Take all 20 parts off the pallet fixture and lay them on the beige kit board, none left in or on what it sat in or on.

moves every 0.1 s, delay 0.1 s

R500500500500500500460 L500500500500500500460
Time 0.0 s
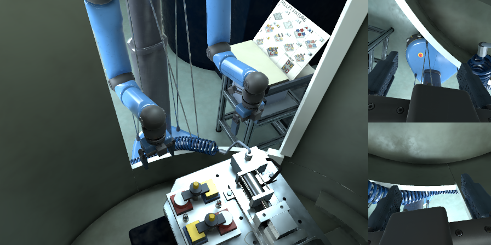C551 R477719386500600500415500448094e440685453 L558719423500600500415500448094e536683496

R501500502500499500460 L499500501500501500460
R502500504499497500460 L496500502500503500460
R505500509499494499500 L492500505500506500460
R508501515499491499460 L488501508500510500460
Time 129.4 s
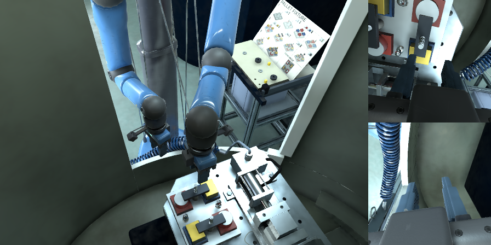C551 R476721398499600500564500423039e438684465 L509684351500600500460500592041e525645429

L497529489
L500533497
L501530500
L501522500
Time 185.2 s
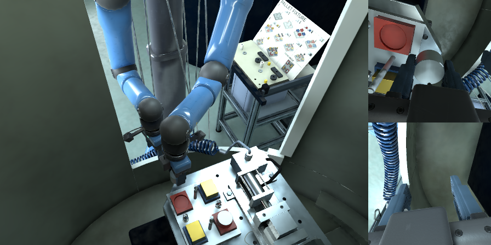C551 R474721396500600500558500419064e441683467 L495701362500600499453501588043e526662434

R502498498 L532513542495493502500
R503495495499501500500 L533513542496493502500
R505490489497501499500 L532512541497494502500
R508482479494502497500 L532512541498494501500
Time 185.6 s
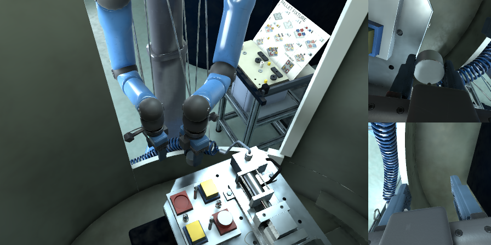C551 R475720395500600500558499418064e442683466 L508706381497600491445505583043e537677455

R512474470491503496500 L532513542499494500500
R515469464489503495500 L532513542501494499500
R518467460489503494500 L533513542502494499500
R519469457490504495500 L533513543503494499500
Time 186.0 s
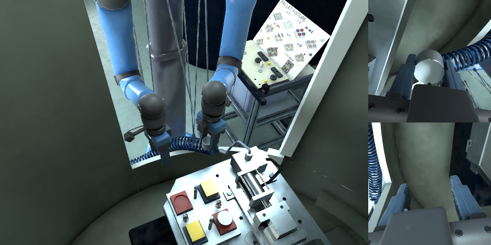C551 R480710383506599487554485417064e446685457 L522711400497599489437506578043e546684476

R519474455492504496500 L531512542504494499500
R520480453495503497500 L528510537504494499500
R520486452499504498500 L522508529504496499500
R520493452502504499500 L515506520503497499500
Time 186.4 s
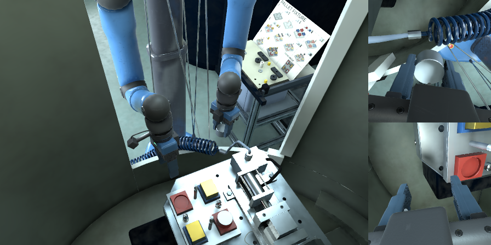C551 R488698363511596475548473417064e454684439 L536717418498600494430504572043e551685495

R520498452504503501500 L508503511
R520500452506504502500 L503501504
R520500452508504503500
R520500453511503505500
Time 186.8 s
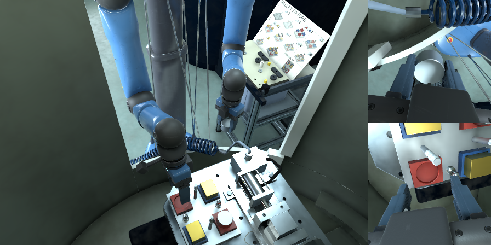C551 R497696341509598481543479412064e464678416 L541718424499600496429502570043e551684501

R519502456512503505500
R517508462510503504500
R512515473507502503500
R505521488
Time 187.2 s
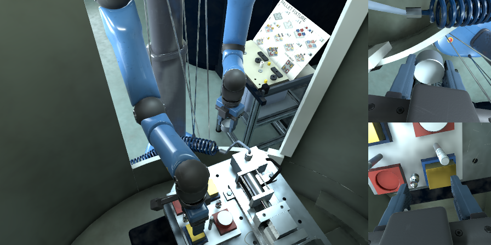C551 R506698322501600498539497408064e474662393 L541718423500600496429502570043e551684501

R501522498
R499517501
R500510501
R500505501
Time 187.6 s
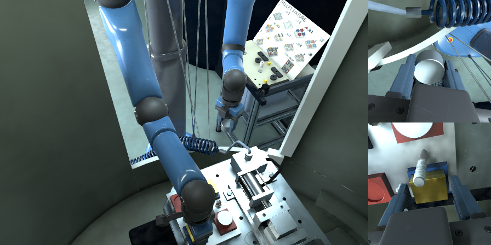C551 R507706318500600500539500408064e475659390 L541718423499600496429502570043e551684501

hold
hold
hold
R500499501500501500473
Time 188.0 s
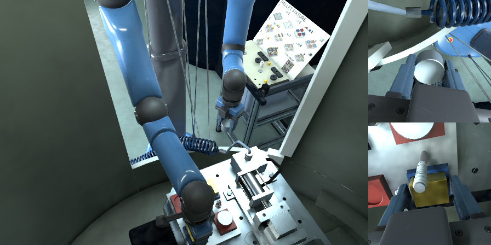C551 R507708318500600500539500408064e475660391 L541718423499600496429502570043e551684501

hold
hold
R500500500
hold
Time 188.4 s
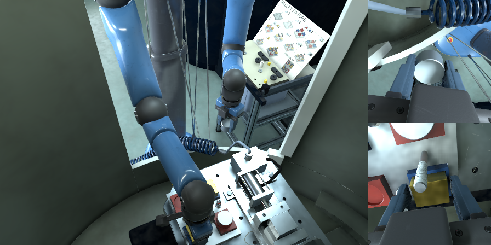C551 R507708318500600500538500408057e475660391 L541718423499600496429502570043e551684501

hold
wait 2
R499498500
R500493500
R500484500
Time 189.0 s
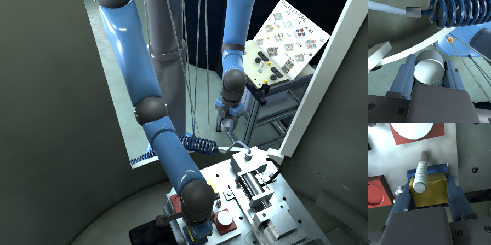C551 R507708318500600500538500408050e475660391 L541718423499600496429502570043e551684501

R500473501
R498469506498499499500
R494475516495497498500
R489487528493496497500
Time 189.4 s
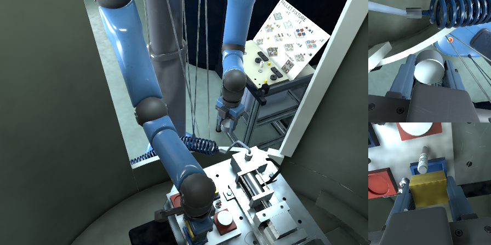C551 R507698319501600499539499408050e475660391 L541718423499600496429502570043e551684501

R484499539491494497500
R482506545491493497500
R481509547493493498500
R482509546495494499500
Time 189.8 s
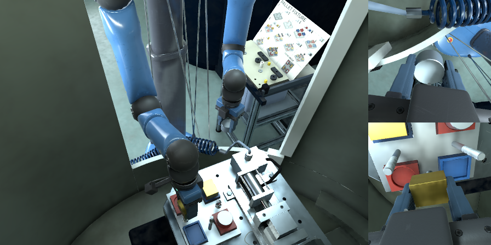C551 R500697335506599486546485412050e468674409 L541718423499600496429502570043e551684501

R482509547496494499500
R481510547498493500500
R481512547500493502500
R481513547502493502500
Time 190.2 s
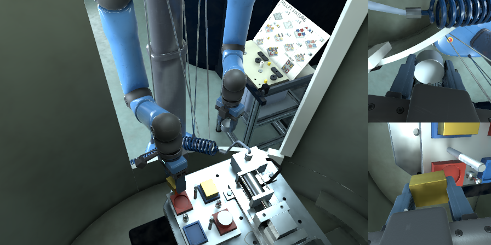C551 R491702358509598481555479419050e456684436 L541718423499600496429502570043e551684501

R481515547503493503500
R481517547504494503500
R482519547506494504500
R483519544507493504500
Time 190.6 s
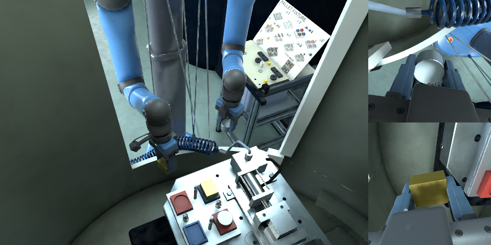C551 R484709376507599485563484424050e449685451 L541718423499600496429502570043e551684501

R485516538508494504500
R488513530507496504500
R492508520504497502500
R495504512502498501500
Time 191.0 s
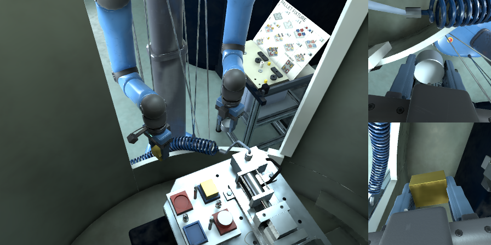C551 R477717395501600497571497429050e441683465 L541718423499600496429502570043e551684501

hold
hold
hold
B499501502
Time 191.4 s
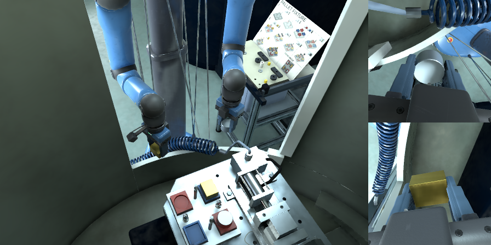C551 R476718396501600498571498430050e441683466 L541718423499600496429502570043e551684501

B493505512
B484511528
B476516542
B469520554
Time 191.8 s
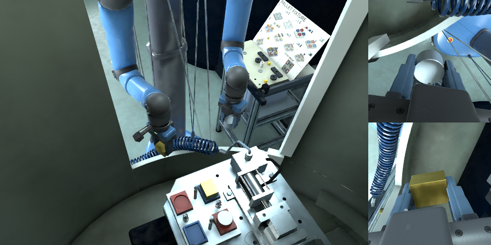C551 R482719400501600499575498434050e443683468 L545719430500600497424502566043e551684507

B464523563
B461525567
B462525566
B465522562
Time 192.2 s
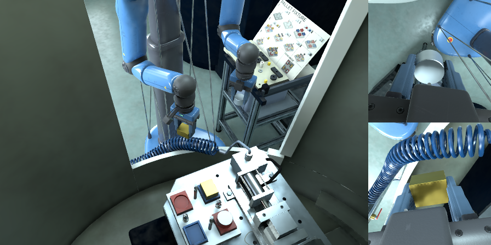C551 R505718423501600498588498452050e452683480 L560718467500600496412502547043e548684544

B469519555
B476515543
B485511528
B493505513
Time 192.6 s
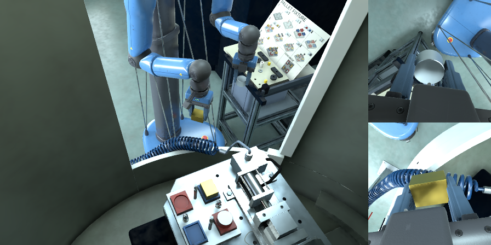C551 R515718438501600498593498464050e455683486 L563718488501600496407502536043e543684561

B496505509
B493510519
B486517533
B479523545
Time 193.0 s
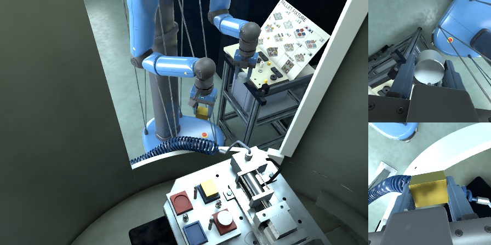C551 R520719441502600499595498469050e457683489 L566719494501600497405502531043e541684568

B475529555
B472533562
B470533565
B471531564
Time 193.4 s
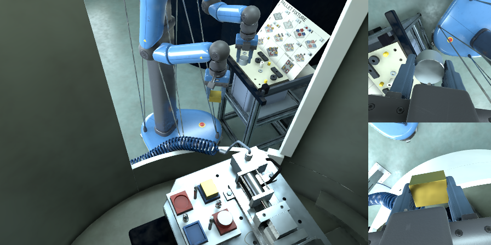C551 R535718467501600498599498486050e464683500 L570718527502600496401502514043e534684592

B474529559
B478525551
B482520540
B488513527
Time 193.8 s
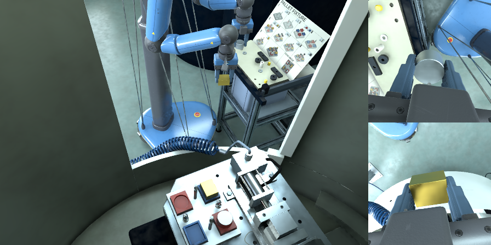C551 R544718491502600499600498503050e470683512 L569718557502600497400502496043e521684616

B495507513
hold
hold
hold
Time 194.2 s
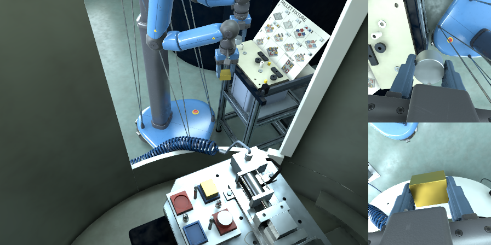C551 R546718497502600499600498507050e471683516 L568718563503600497400502493043e517684622

hold
hold
hold
hold
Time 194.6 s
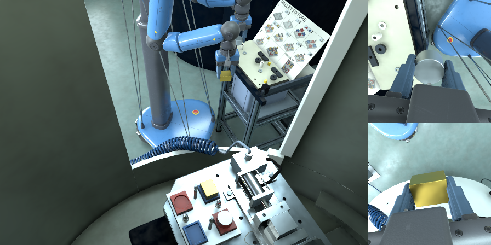C551 R546718496502600499600498507050e471683516 L568718562502600497400502493043e517684622

hold
hold
R503500503 L501502503500499500500
R506501509500499500500 L502504510500498500500
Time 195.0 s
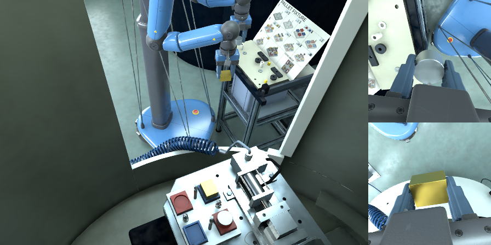C551 R546719496502600499600498507050e471683516 L569719563502600497400502492043e517684622

R512503518500497500500 L503509519500496500500
R518506525500496500500 L505513527500495500500
R524509531500496500500 L508518535501493501500
R528512536500495500500 L509521540501492501500
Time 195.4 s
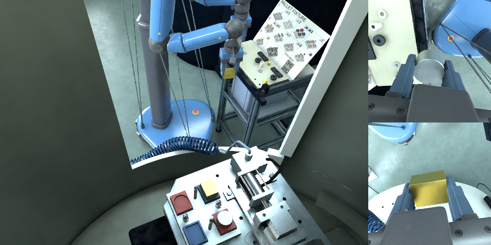C551 R554722507501600499599499512050e476684512 L571725574501600497401501484043e510683625

R530512538501495500500 L509522542501491500500
R530512538501495500500 L510522543502491500500
R530512538501494500500 L510522543502491500500
R530511539501494500500 L509521542501491500500
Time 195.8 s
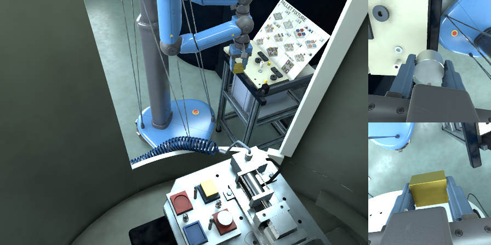C551 R566728521501600499598499519050e486685511 L575734590500600499404500473043e503682624

R530511539500495500500 L508518537501493500500
R530512538500495500500 L506515530502494500500
R530512538501495500500 L505510521501496500500
R530511538501494500500 L503505512501498500500
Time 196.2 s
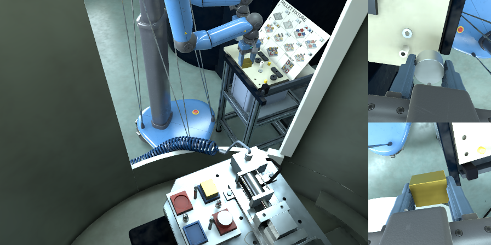C551 R579734539500600499596500527050e501684514 L578742605500600500407500463043e499681617

R530511538501494500500 L501502506501499500500
R529511537501495499500
R526509533500496499500
R521506527500496500500
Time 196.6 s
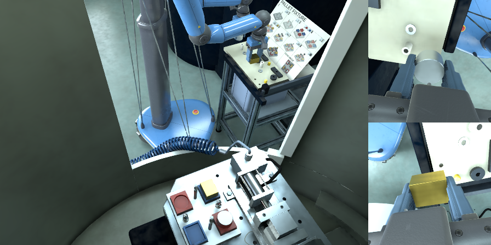C551 R593741557500600500593500536050e520679525 L579743608500600500408500462043e499681615

R515503519501497500500
R509501511
hold
R500498500
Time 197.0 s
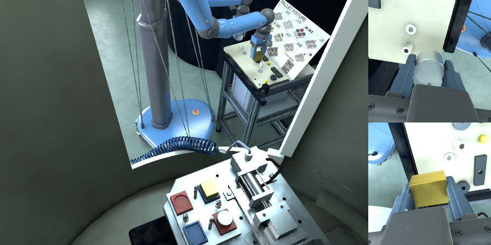C551 R598743563500600500592500538050e525676528 L579743608500600500408500462043e499681615

R500498500
hold
R500499500 L500500500
R500502500 L500504500
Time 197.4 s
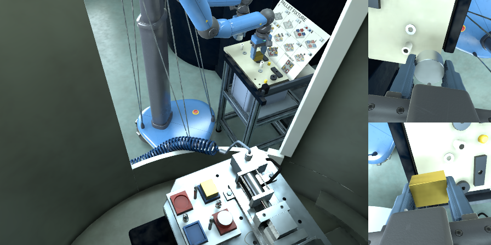C551 R598743563500600500592500538050e526676528 L579743608500600500408500461043e499681615

R500507500500499500500 L500509500
R500516500 L499517500
R500524500 L500525500
R500529500499500500500 L500530500
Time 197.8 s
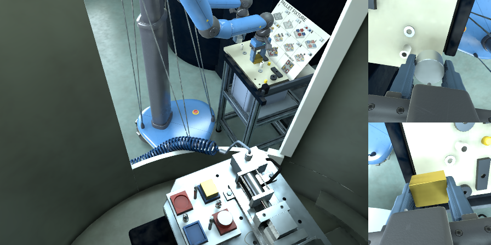C551 R598749563500600500592500539050e527675529 L579749608500600500408500462043e500681615

R500530500 L500532500
R499529501 L499531500
R499527500 L499528500499500499500
R500520500 L499521500
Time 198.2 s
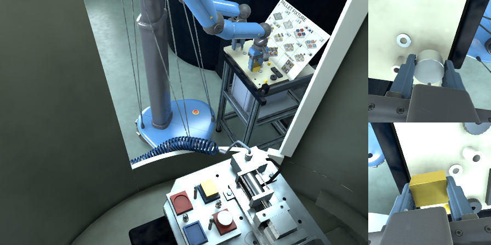C551 R598763563500600499592501539050e531672531 L579763608500600500408500462043e502682615

R500513500 L499515500
R499509500 L499510500
R499506500 L499506500
L500503500
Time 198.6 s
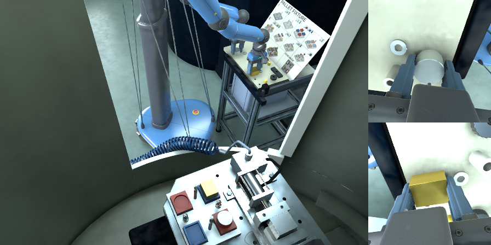C551 R598770563500600500592500539050e536669534 L579770608500600499408500461043e504683615

hold
hold
R500502500500500500514 L500501500500500500514
R500502500500500500512 L500501500500500500513
hold
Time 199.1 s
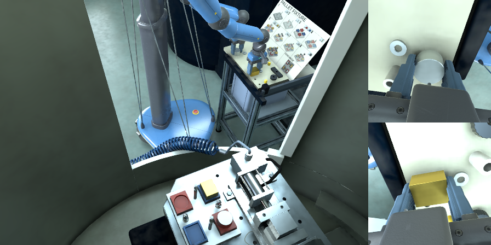C551 R598770563500600500592500539050e537668534 L579770608500600500408500461043e505683615

hold
hold
hold
R499499499
